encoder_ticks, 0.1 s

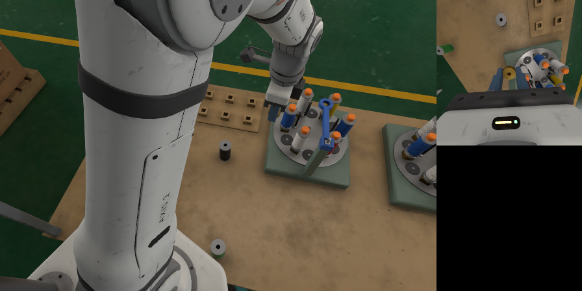R joints -2 21 114 0 45 -104, 524 20 1084, 0 0 -100, 96 28 0, 27. Torso joints 611. Base. Camera 118 -116 1605, 40 31 -86, 60 -80 -1
2021,2281,3350,2052,2558,864,27,611,0,0,2048

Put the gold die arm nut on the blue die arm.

2088,2293,3307,2045,2590,625,0,611,0,0,2048
